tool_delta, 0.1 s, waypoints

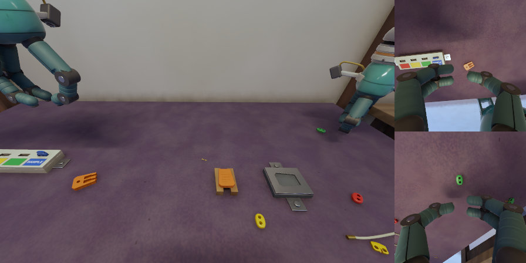R 359 208 302, -1 100 0, 75 0 67, 20, tips 0 -19 129, 12 18 131, -12 18 131. L -235 107 222, 0 100 -1, 98 -1 -17, 22, tips 0 20 129, 12 -19 130, -12 -19 130. Base. Head 0 36. Camera 240, 0 59 81, 100 0 0

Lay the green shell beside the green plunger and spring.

R521499506500500501499t500500500i500499500m500499500 L500500500500500500499t500500499i500500501m500499500 B499500500 E500499
